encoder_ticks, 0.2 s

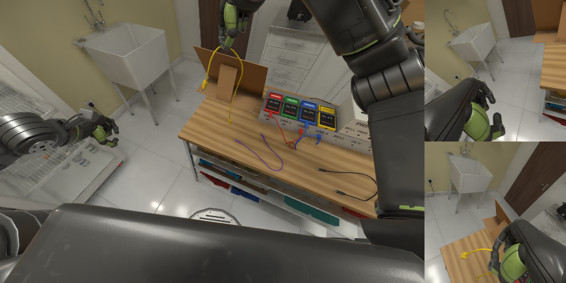R joints 96 14 -57 90 68 -96 58, 500 34 425, -5 18 -98, 96 27 -1, 0, tips 18 38 107, 19 51 108, 7 45 64, -10 43 56, -22 42 52. L joints 99 110 -103 142 57 -60 70, 331 371 196, 10 -23 -97, -91 -42 0, 10, tips 18 -29 107, 18 -65 108, 6 -43 74, -10 -40 66, -22 -39 60. Torso joints 468. Base. Head 7 57. Camera 92 12 603, 54 6 -84, 12 -99 0
3141,2207,1397,3069,2826,950,2702,0,18,38,107,19,51,108,7,45,64,-10,43,56,-22,42,52,3173,3302,874,3668,2696,1363,2845,10,18,-29,107,18,-65,108,6,-43,74,-10,-40,66,-22,-39,60,468,0,0,2048,2127,2694

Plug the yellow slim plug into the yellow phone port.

3139,2214,1400,3075,2828,950,2702,0,18,43,104,20,47,106,7,45,63,-10,43,56,-22,42,52,3175,3299,876,3675,2692,1356,2853,10,18,-29,107,18,-65,108,6,-43,74,-10,-40,67,-21,-39,60,468,-2,-10,2048,2127,2694
